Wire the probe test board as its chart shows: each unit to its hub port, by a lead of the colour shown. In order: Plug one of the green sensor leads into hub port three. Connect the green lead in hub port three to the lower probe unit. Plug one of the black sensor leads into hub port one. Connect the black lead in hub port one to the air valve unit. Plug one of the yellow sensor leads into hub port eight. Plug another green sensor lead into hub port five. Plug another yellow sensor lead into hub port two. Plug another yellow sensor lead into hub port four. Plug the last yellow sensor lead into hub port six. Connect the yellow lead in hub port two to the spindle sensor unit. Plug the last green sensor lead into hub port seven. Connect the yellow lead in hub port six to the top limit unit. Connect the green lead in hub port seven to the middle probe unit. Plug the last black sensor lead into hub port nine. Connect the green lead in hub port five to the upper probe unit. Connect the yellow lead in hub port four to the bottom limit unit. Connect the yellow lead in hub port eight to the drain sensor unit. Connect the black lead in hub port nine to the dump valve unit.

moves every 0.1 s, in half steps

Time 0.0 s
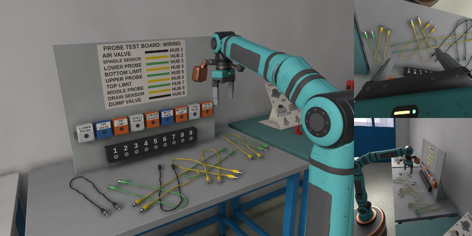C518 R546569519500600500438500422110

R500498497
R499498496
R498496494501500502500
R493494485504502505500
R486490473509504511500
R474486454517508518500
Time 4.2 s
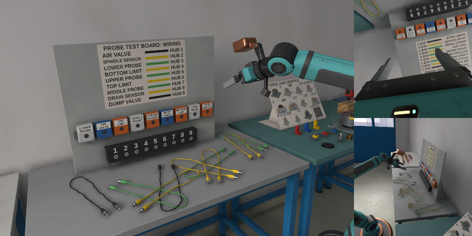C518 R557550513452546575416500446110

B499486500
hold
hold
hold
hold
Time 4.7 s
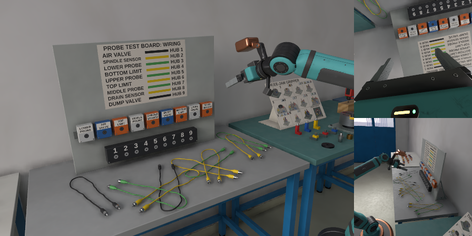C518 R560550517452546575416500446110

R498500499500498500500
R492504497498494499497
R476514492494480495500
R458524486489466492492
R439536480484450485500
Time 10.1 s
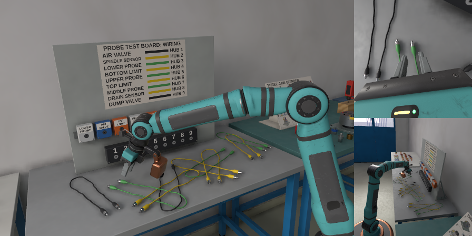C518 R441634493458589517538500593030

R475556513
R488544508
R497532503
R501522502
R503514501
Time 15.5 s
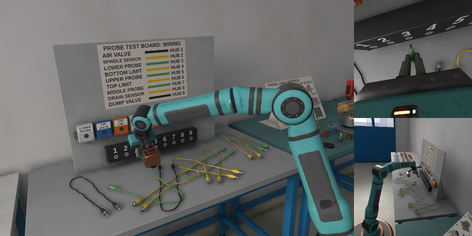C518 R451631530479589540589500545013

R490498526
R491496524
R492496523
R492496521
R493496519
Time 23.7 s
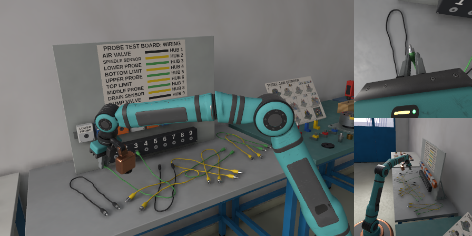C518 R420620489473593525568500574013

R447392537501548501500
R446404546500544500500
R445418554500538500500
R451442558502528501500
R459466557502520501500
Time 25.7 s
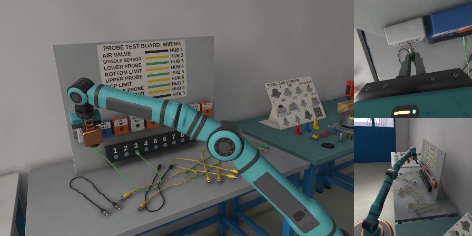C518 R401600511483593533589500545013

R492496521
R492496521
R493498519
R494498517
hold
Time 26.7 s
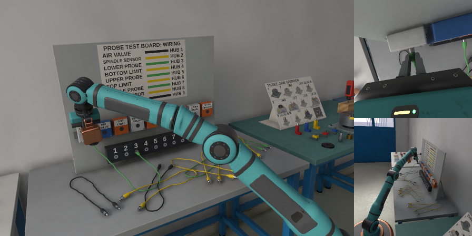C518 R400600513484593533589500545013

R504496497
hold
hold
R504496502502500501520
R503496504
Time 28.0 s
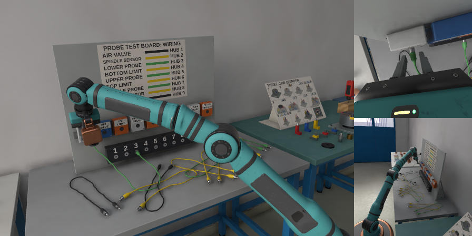C518 R400600513483593534589500545033

R512482484
R522472468
R532466456499502502500
R550468442499504502500
R567472434499506502500
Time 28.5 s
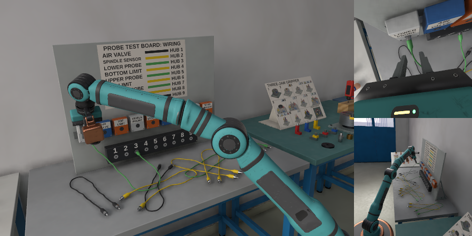C518 R406595505483593534590500544033

R584482429500510500500
R599490426502514501500
R612500440502518501500
R618504455502520501500
R621508486502524501500
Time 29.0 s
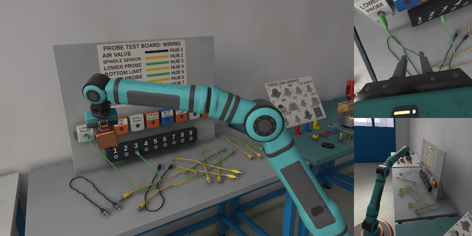C518 R427595492486592537594500533033

R621512516502528501500
R621518541504532501500
R618526555504534501500
R610544560504532501500
R603560556504530499500
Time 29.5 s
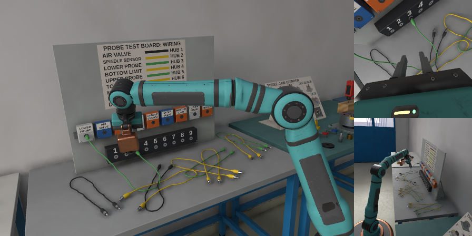C518 R448600500494591542599501513033

R595576554504528498500
R589586550504526498500
R581590550502524500500
R575586551502522500500
R561572547502518500500
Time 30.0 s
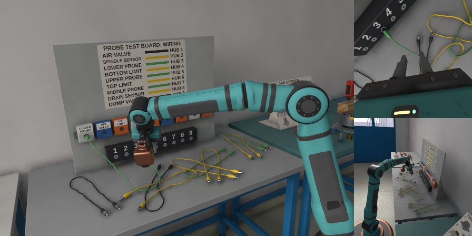C518 R468620512503590545600500493033

R544556542502514500500
R525534529
R515516518500506500500
hold
hold
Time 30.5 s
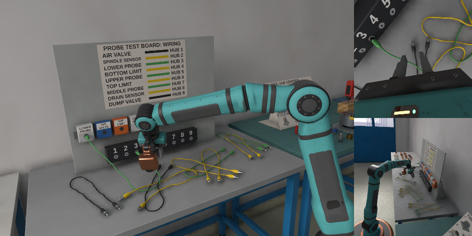C518 R472626517506589545599500488033

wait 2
R503506506
R504518512
R505538521
R508554527500500500497
R509562531
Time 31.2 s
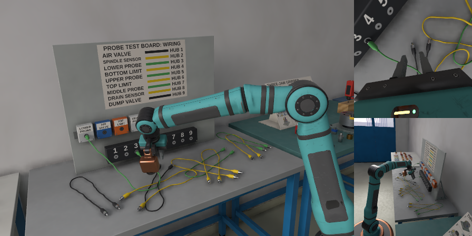C518 R472630519506589545599500487033

R508562527
R505556519
R504546512
R503532504
R504520501
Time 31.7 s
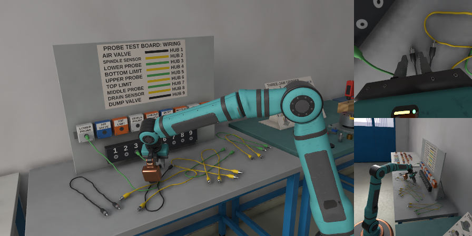C518 R473643524506589545599500487030

R502508500
hold
hold
R502498500500500500470
hold
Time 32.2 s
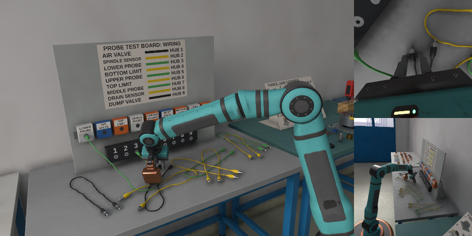C518 R473645524506589545599500487023

hold
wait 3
R504494499
R504492499
R504480497
R501468494500498500500
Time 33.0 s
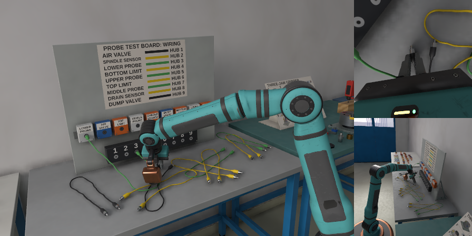C518 R473644524506589545599500487013

R499450480500496500500
R496436464500490502500
R486422447500484502500
R472414439500478500500
R453406441500472500500
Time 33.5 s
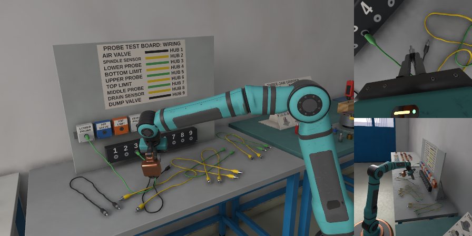C518 R471631516502589545600500496013

R440402446500466500500
R428404452500464500500
R425414457500464500500
R421448462500464500500
R419486470500464502500
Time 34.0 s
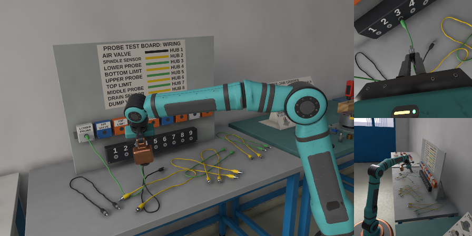C518 R456613505491589544598499521013

R417524489500466502500
R415548511500470502500
R413560533499474502500
R418562549501478503500
R433556554502484501500
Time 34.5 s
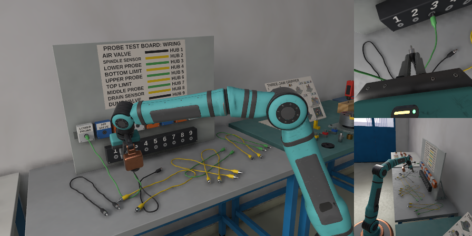C518 R437622508482589541591500541013

R450548553502490501500
R468538543500494500500
R481528533
R491516520
R495508511
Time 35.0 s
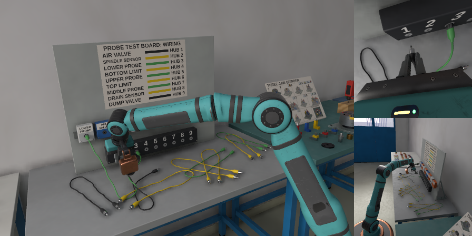C518 R430631517480589540589500545013

hold
hold
hold
hold
R502496505
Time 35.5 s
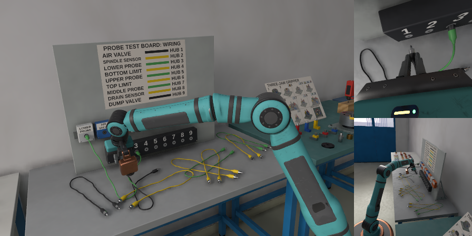C518 R429631517480589540589500545013

R498496513
R492496521
R490496526
R490498526
R491498524
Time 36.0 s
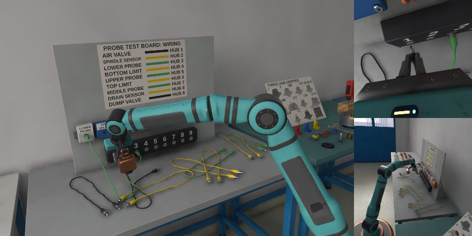C518 R427631521480589540589500545013

R492496523
R492496521
R493496519
R494496517501500503500
R493498514
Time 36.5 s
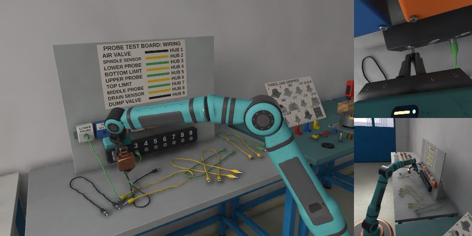C518 R426631524480590539589500545013

hold
hold
hold
R501496503
R504496497
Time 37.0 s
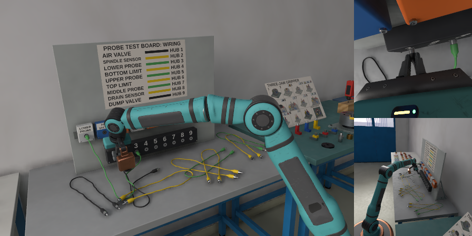C518 R426631524480590539589500545013

hold
R504496497
hold
hold
R504496500500500500520
R504496502
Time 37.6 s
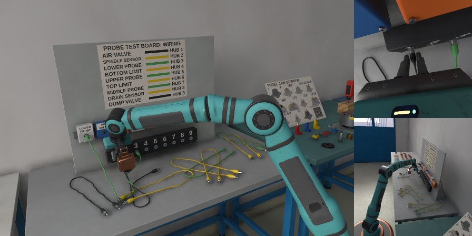C518 R426631524479589540589500545029

hold
hold
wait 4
R504494497
R506490492
R510482483
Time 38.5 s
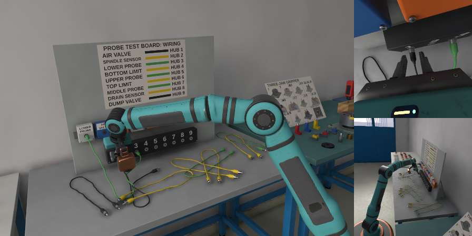C518 R426631524479589540589500546033

R520472467
R530462455500502500500
R545450442500506500500
R559444435500512500500
R573434428498518499500
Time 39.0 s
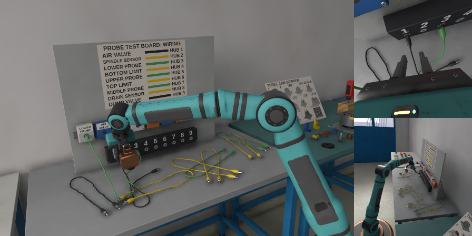C518 R434622513481589541591500542033

R583430430498524499500
R589422441496530498500
R590416458496536499500
R591414483496542499500
R592422505494548498500
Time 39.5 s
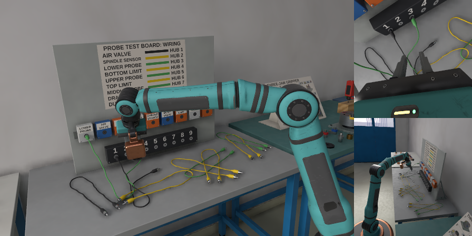C518 R450608503490590542598501522033

R593450522494554499500
R595486532494558499500
R592534534494558500500
R589568532496556500500
R582592530496552499500
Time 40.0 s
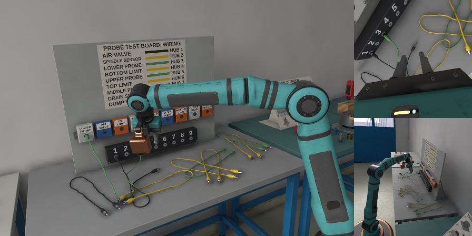C518 R469607509506592539598501482033

R574600530496546499500
R561588524496538501500
R550570520496530501500
R533542512498520501500
R520522508
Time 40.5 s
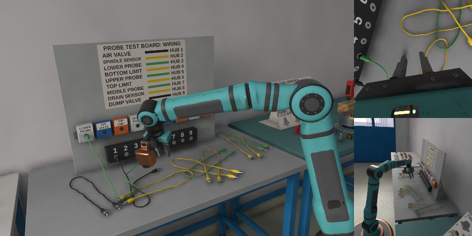C518 R481625514517593534590500456033

R509508504
R504502503500502500500
hold
hold
hold
R501496497
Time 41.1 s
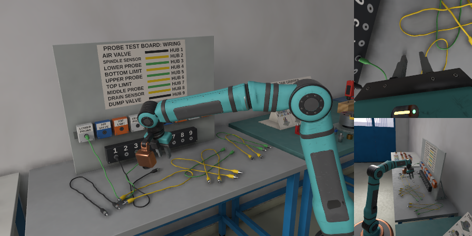C518 R481626514517593534589500454033

R497496495498504501500
R484496484498512501500
R468496474500524500500
R444498470500534500500
R428498472500540500500
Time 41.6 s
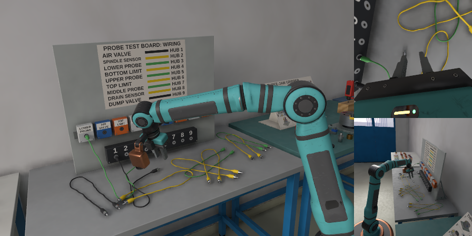C518 R476626510521593531583500445033

R428498487500536500500
R439498500500528500500
R461498508500518500500
R480496508
R493496507
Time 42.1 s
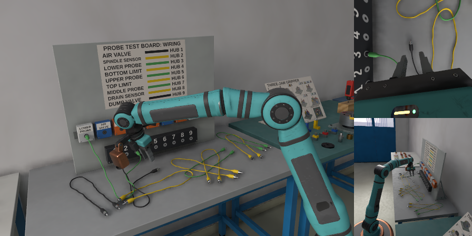C518 R464626509527593527571500430033

hold
R501498501
hold
hold
R504506504500502500500
R510518510500506500500
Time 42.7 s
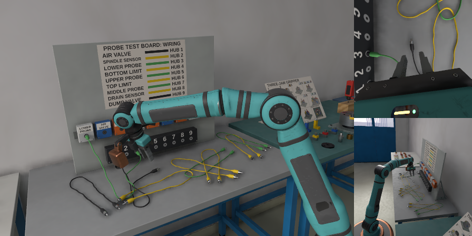C518 R464626510527593527571500430033

R515538519500510500500
R521554525500512500497
R520564526499512501500
R520564523499510502500
R513554516500508503500
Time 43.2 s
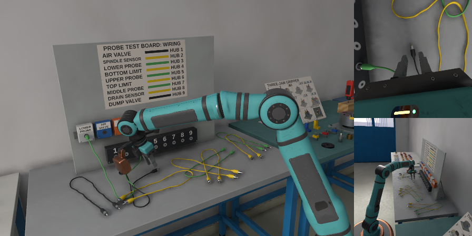C518 R467636514528593524566500425030

R510544510
R505532504500502500500
R504520501
R503510500
hold
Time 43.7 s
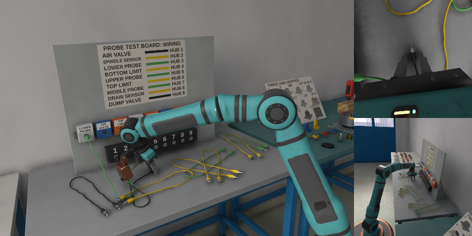C518 R468645516529593524563500423030

hold
R503496500500500500470
hold
hold
hold
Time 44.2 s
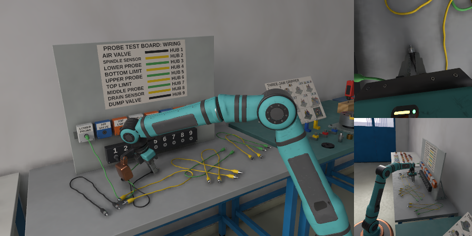C518 R468645516529593524563500423013

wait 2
R502496501
R503492500
R501480498
R503468492502498501500
R503450480502492501500
R504436465500484500500
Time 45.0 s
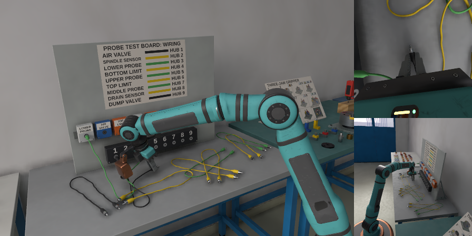C518 R468642515529593524564500423013

R497422449500474500500
R489412441500464500500
R473400443500452500500
R461392454500444500500
R449388464500440500500
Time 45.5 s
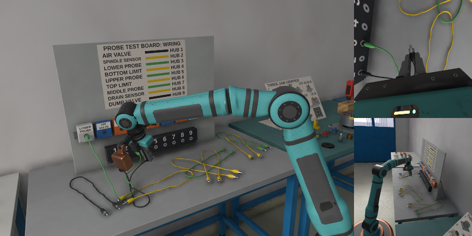C518 R464622503521593531583500444013

R442386473500438500500
R437392474500436500500
R434404476500432500500
R429428478500430500500
R422450484500428500500
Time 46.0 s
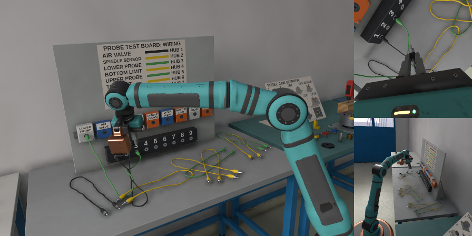C518 R452603498506593537599500484013

R414470503500432502500
R411482524500436502500
R408490549500444502500
R411494568500452502500
R422500573500464502500
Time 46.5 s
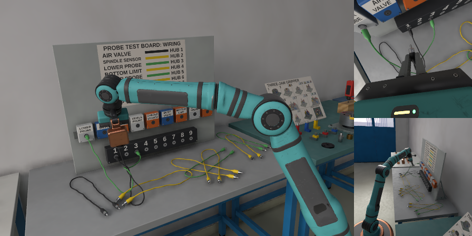C518 R433598502489593535595500531013

R437506570502474501500
R455508555502484501500
R472510540
R486506525
R496502514
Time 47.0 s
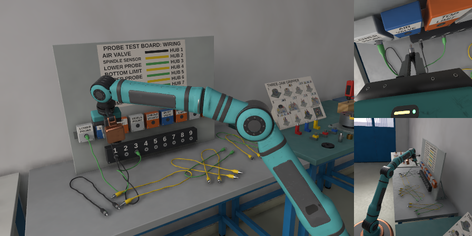C518 R421600515483593533589500545013

hold
hold
hold
R499498506
R498498513
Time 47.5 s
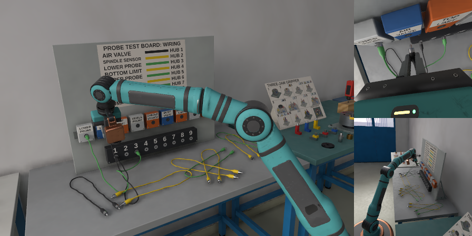C518 R421600515483593533589500545013

R494498522
R492496525
R490496526
R491496524
R492496523
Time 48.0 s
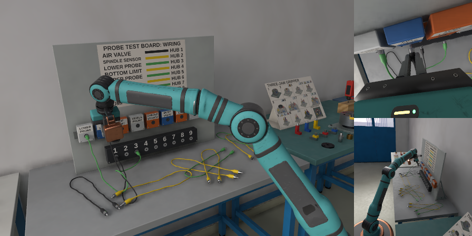C518 R418600520483593533589500545013

R492496521
R492496521
R493496519
hold
hold
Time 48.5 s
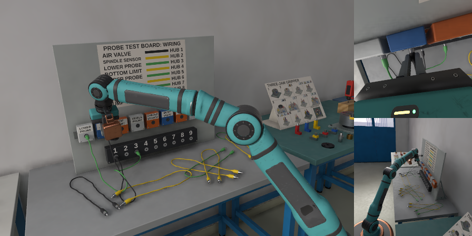C518 R417600522484593532589500545013

hold
hold
R501496503
R504496497
hold
hold
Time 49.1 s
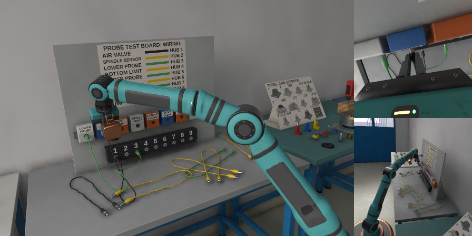C518 R417600522483593533589500545013

R504496500
hold
hold
R504496502500500500520
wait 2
R502498501
hold
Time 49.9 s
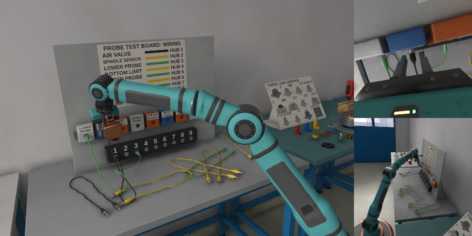C518 R417600522483593533589500545033

hold
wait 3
R504496497
R504494495
R508488488501500503500
R513482482
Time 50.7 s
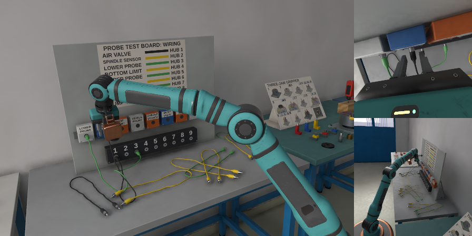C518 R417600521483593533589500545033

R523472467
R533466454500504500500
R552466438500508500500
R567470428500516500500
R587480421500524500500
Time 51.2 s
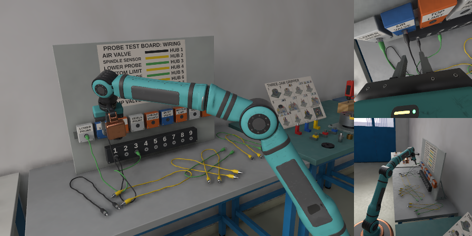C518 R426594510484592535592500540033

R604490420500534500500
R616496431500544500500
R626500449500554500500
R634502474502566500500
R643504496502576500500
